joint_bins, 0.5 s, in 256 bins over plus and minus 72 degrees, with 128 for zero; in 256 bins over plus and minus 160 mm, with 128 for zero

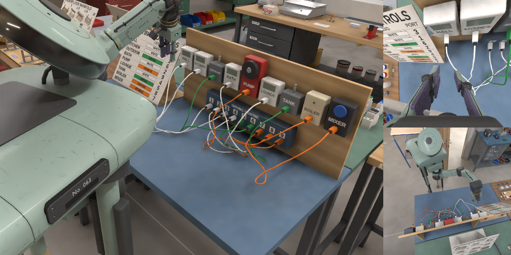R joints -49 117 68 67 -91 -106 0, 825 142 1125, 33 16 -93, -31 -91 -27, 32. Torso joints 572. Base. Camera -258 -466 1558, 78 35 -52, 44 -90 5

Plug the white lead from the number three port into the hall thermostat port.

113 129 115 144 121 121 122 68 128 128 128 128
